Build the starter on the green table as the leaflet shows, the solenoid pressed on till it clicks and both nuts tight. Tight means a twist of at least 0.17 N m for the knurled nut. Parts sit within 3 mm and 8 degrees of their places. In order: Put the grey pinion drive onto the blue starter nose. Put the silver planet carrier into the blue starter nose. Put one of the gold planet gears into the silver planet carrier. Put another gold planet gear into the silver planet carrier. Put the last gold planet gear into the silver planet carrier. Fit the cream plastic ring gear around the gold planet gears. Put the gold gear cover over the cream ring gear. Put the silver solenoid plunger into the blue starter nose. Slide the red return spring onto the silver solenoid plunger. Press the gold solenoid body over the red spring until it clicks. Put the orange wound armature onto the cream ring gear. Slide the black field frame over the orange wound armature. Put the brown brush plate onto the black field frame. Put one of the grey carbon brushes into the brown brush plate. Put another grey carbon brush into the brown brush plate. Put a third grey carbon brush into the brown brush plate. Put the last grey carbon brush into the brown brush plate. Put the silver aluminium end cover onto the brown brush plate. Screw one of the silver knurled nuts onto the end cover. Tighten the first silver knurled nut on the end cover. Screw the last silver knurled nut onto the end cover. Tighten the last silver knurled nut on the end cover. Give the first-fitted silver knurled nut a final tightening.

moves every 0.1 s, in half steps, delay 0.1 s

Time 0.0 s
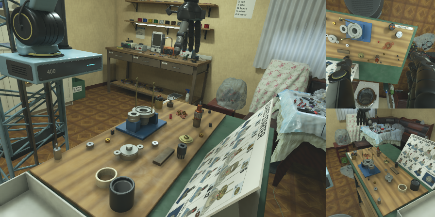C523 R528524471499600500540500591152t500408676i530590678m500590678r470590678e429400446

hold
Ri500503499r500503499
Ri500513494r500513494
Ri500520490r500520490
Ri500528483r500528483
Ri500522485r500522485
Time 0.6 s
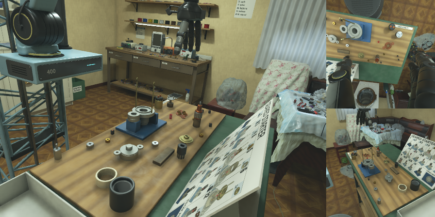C523 R528524471499600500540500591152t500408676i530605671m500590678r470605671e429400446

Ri500512491r500512491
Ri500506494r500506494
hold
Ri500503497r500503497
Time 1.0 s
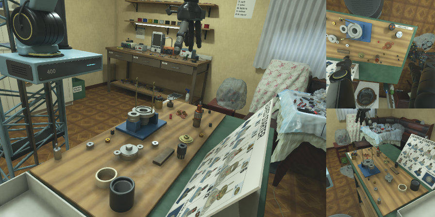C523 R528524471499600500540500591152t500407676i530622660m500590678r470622660e429400446

R500494500i500503497r500503497
R500482500i500503497r500503497e500482500
R500464500i500503497r500503497e500464500
R500450500i500503497r500503497e500452500
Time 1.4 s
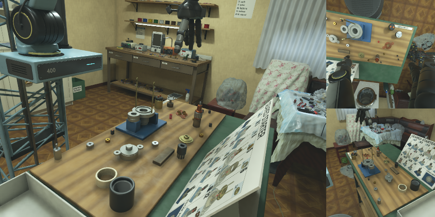C523 R528521471499600500540500591152t500407676i530619662m500590678r470619662e428399446

R498444499i500503497r500503497e496452500
R500448500i500506495r500506495e497454501
R500454500e500456500
R500460500i500508493r500508493e503458499
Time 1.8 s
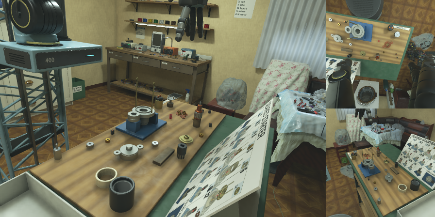C523 R527510471499600500540500591152t500407676i530620661m500590678r470620661e428389446

R501468498i500503497r500503497e505458499
Re505474499
hold
hold
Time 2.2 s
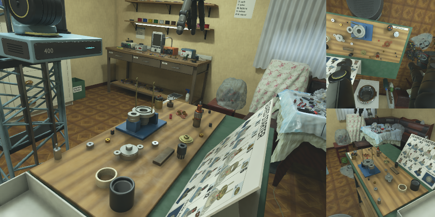C523 R528505471499600500540500591152t500407676i530624657m500590678r470624657e429382446

hold
hold
B499500500
B490500500
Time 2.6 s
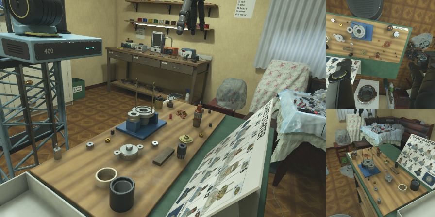C523 R528505471499600500540500591152t500407676i530624657m500590678r470624657e429382446

B476500500
B463500500
B459500500
B465500500
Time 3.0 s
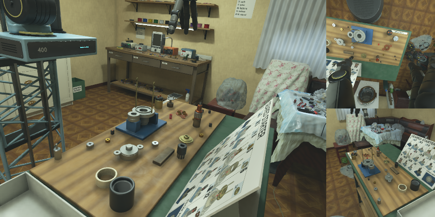C523 R518505476499600500540500591152t500407676i530624657m500590678r470624657e421382449

B481500500
hold
hold
hold
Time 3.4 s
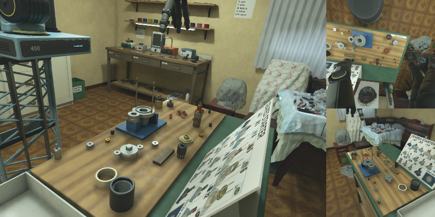C523 R512506478499600500540500591152t500407676i530624657m500590678r470624657e413382453

hold
hold
hold
R491484488500502500500
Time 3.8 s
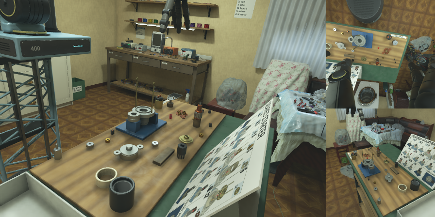C523 R512505478499600500540500591152t500407676i530624657m500590678r470624657e413382453

R479474469
R458486438500504500500
R443514412500506500500
R436540396500506500500
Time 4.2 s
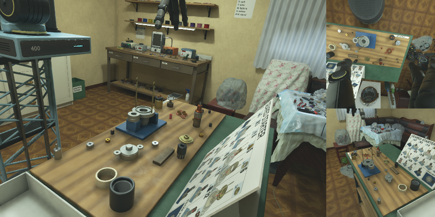C523 R506503470500600500542500591152t500407676i530624657m500590678r470624657e407380453

R433554394500506500500
R434566397
R436572401498506499500
R438580405497506501500
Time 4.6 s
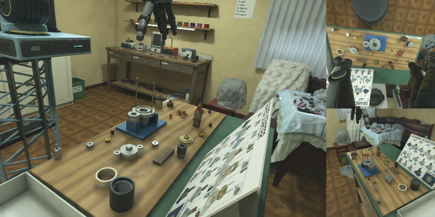C523 R492514449500600501546499589152t500407676i530624657m500590678r470624657e399377451

R443584409
R454580428500504500500
R468570448498504499500
R480550472
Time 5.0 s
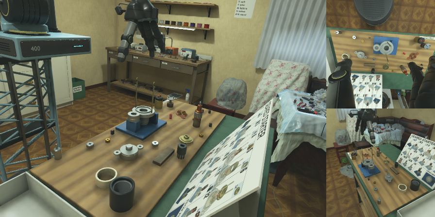C523 R482531432500600501549499587152t500407676i530624657m500590678r470624657e401379444

R491534488
R498518496
R499510497500502500500
hold
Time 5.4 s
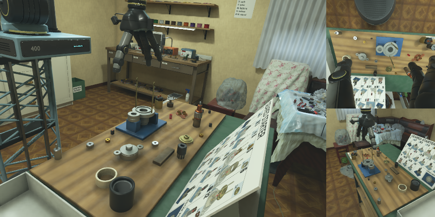C523 R480538429500600500549500587152t500407676i530624657m500590678r470624657e405381441

R500502500
hold
hold
hold
R496478495
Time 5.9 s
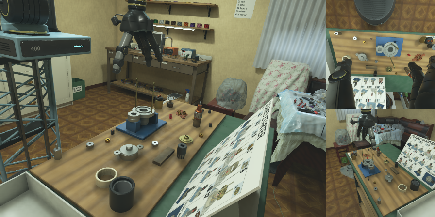C523 R480538429500600500550500587152t500407676i530624657m500590678r470624657e405381440

R490456485
R473444456
R457450428
R447478403
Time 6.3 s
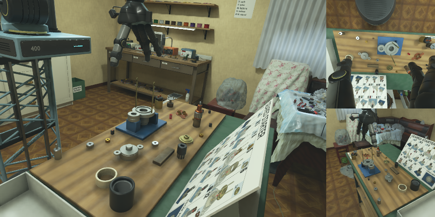C523 R478531425500600500550500587152t500407676i530624657m500590678r470624657e399379443

R441508399
R454536421499500502500
R470546449
R485542475
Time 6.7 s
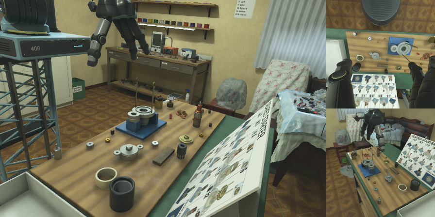C523 R466532406500600501550499587152t500407676i530624657m500590678r470624657e395379438

R495530490
R499516497
R500510500
hold
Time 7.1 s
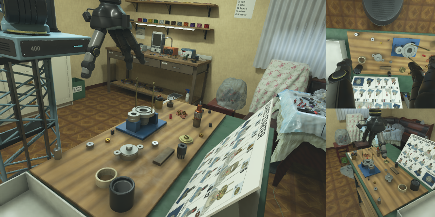C523 R465537403500600500550500587152t500407676i530624657m500590678r470624657e397380435

hold
hold
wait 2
R515488498500496500500t500503500m500497500
R536482494500494500500t500507500m500493500
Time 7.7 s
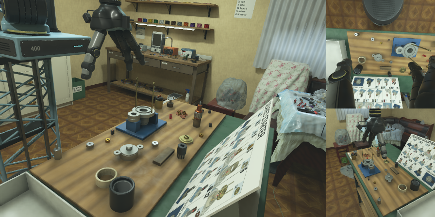C523 R465538403500600500550500587152t500407676i530624657m500590678r470624657e398380435

R568502487500492500500t500510500m500491500
R594534484500490500500t500511500m500490500
R612558481503488499500t500510499m500490499
R615570480501488498500t500508499m500489499
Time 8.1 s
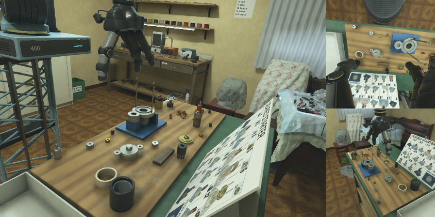C523 R477539401500600500545500589140t500417676i530624657m500580679r470624657e405384430

R610576480501490498500t500507500m500490500
R607582481499490497500t500506500m500490500
R606588482499490497500t500507500m500489500
R603592485499490497500t500507500m500488500
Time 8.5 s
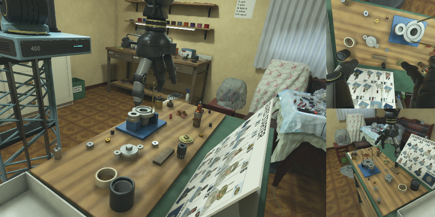C523 R503556397499600501537499593115t500427676i530624657m500566678r470624657e431403414

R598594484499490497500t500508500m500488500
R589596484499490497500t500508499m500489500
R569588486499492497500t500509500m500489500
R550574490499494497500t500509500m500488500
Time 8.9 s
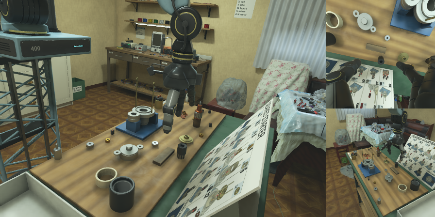C523 R520573394499600502531498595095t500434676i530624657m500553678r470624657e445417409

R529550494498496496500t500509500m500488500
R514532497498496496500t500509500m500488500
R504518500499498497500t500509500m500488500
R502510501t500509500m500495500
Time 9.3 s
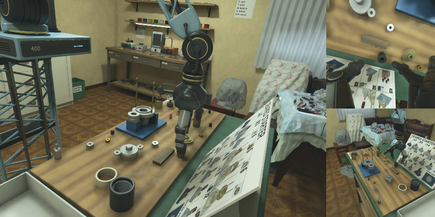C523 R528585392500600501528499596072t500444676i530624657m500539678r470624657e453428406

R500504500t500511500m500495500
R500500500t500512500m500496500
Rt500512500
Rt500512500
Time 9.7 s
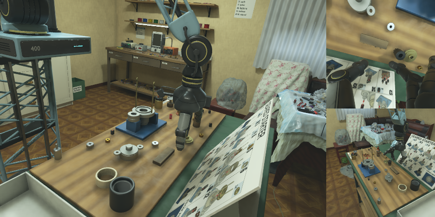C523 R528586393500600502528498596053t500455676i530624657m500532678r470624657e454429406

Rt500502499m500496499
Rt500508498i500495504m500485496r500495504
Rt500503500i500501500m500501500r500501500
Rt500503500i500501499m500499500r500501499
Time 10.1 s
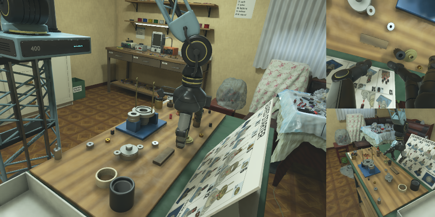C523 R528586392500600502528498596038t500464676i530624658m500526677r470624658e454429406

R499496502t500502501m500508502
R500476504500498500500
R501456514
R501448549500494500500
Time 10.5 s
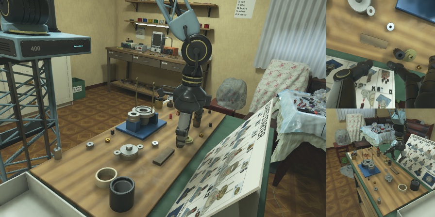C523 R528585393500600502527498596037t500468676i530624657m500528678r470624657e453428406

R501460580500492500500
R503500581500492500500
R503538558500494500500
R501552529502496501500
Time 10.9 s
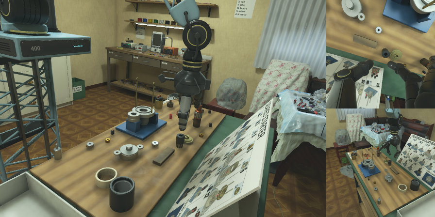C523 R528578406501600501523499597038t500468676i530624657m500529678r470624657e452421413

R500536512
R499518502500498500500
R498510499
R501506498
